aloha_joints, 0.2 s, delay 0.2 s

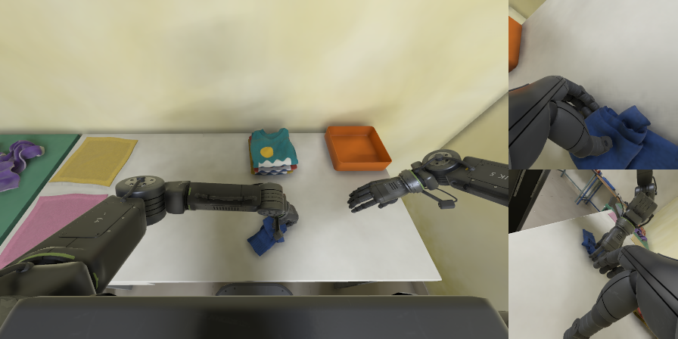R joints 93 79 -126 95 -38 63 69, 364 -343 892, -3 17 -98, -17 97 17, 81, tips 13 -11 103, 18 89 104, 3 90 105, -10 90 102, -24 88 86. L joints 54 12 -95 99 45 -63 20, 344 -93 799, -8 24 -97, -30 92 25, 37, tips 13 -14 104, 18 -64 105, 4 -64 105, -10 -64 102, -23 -66 92. Torso joints 763. Base. Head 0 54. Camera 126 -2 1424, 58 0 -81, 0 -100 0
[0.938, 0.218, -1.651, 1.731, 0.788, -1.099, 0.355, 0.46, 0.013, -0.014, 0.104, 0.018, -0.064, 0.105, 0.004, -0.064, 0.105, -0.010, -0.064, 0.102, -0.023, -0.066, 0.092, 1.615, 1.372, -2.191, 1.656, -0.671, 1.108, 1.197, 1.00, 0.013, -0.011, 0.103, 0.018, 0.089, 0.104, 0.003, 0.090, 0.105, -0.010, 0.090, 0.102, -0.024, 0.088, 0.086, 0.763, 0.000, 0.000, 0.000, -0.002, 0.948]

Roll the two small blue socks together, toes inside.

[0.935, 0.218, -1.653, 1.725, 0.788, -1.096, 0.351, 0.39, 0.012, -0.020, 0.104, 0.018, -0.059, 0.105, 0.004, -0.059, 0.105, -0.010, -0.059, 0.102, -0.023, -0.061, 0.092, 1.615, 1.371, -2.191, 1.655, -0.671, 1.108, 1.197, 1.00, 0.013, -0.010, 0.103, 0.018, 0.089, 0.104, 0.003, 0.089, 0.105, -0.010, 0.090, 0.102, -0.024, 0.087, 0.086, 0.763, 0.000, 0.000, 0.000, -0.001, 0.948]
